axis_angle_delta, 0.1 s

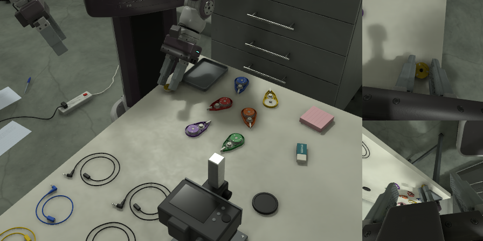R 352 -312 170, 24 37 -90, -97 1 -26, 94. L 424 -62 25, 39 -55 -74, -81 -58 0, 27. Camera 1347 -279 777, -70 19 -69, 30 95 -4

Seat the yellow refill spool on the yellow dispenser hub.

right position: 0.0 0.0 0.0; rotation: -0.59 -0.81 -0.01 0.1
left position: 0.7 1.4 2.1; rotation: 0.02 0.01 1.00 3.5; gripper: 0.0
